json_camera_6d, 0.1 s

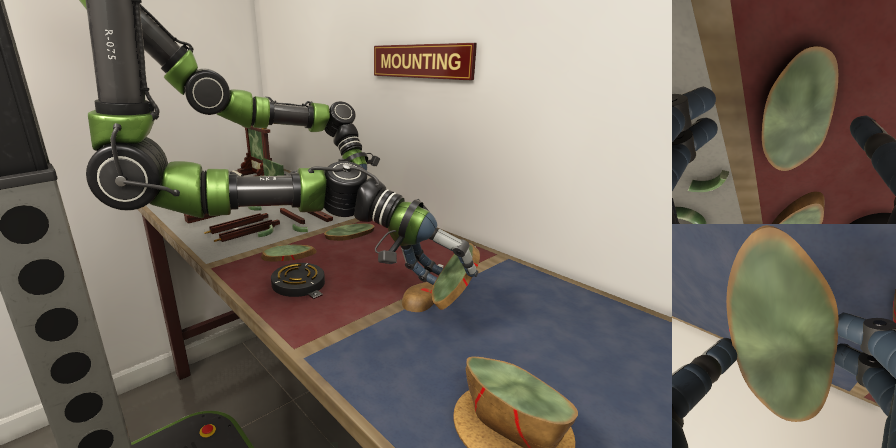R 200 82 762, 67 70 24, -51 20 84, 63, tips 0 -39 145, 12 41 146, -12 40 146. L 50 -49 1202, 3 95 32, 49 27 -83, 92, tips 0 55 145, 12 -54 147, -12 -54 147. Base. Camera 480, -4 -93 -38
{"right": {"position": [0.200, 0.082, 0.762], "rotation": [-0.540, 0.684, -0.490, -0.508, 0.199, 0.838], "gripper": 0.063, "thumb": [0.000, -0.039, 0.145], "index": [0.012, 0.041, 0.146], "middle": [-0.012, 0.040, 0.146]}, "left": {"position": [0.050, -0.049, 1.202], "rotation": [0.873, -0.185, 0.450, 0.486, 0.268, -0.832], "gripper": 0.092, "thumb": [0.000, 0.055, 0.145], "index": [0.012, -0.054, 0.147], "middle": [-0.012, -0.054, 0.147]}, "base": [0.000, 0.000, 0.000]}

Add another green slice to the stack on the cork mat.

{"right": {"position": [0.209, 0.086, 0.745], "rotation": [-0.671, 0.668, -0.320, -0.375, 0.066, 0.925], "gripper": 0.048, "thumb": [0.000, -0.015, 0.140], "index": [0.012, 0.021, 0.143], "middle": [-0.012, 0.020, 0.143]}, "left": {"position": [0.050, -0.049, 1.202], "rotation": [0.873, -0.185, 0.451, 0.486, 0.268, -0.832], "gripper": 0.093, "thumb": [0.000, 0.055, 0.145], "index": [0.012, -0.054, 0.147], "middle": [-0.012, -0.055, 0.147]}, "base": [0.000, 0.000, 0.000]}
